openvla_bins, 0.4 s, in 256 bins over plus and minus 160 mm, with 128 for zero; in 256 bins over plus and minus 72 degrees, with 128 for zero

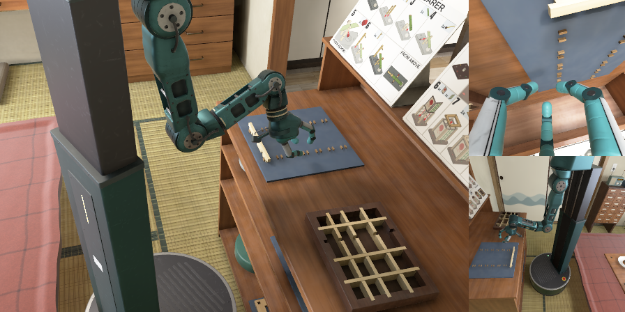R 201 -35 1406, 53 43 73, 28 -90 33, 36, tips 0 -26 153, 23 13 152, -23 13 152. Base. Camera 1724, 4 -77 -64

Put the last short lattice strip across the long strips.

88 115 162 99 74 100 62 128 128 128 128 128 128 128 128 128 128 128 128
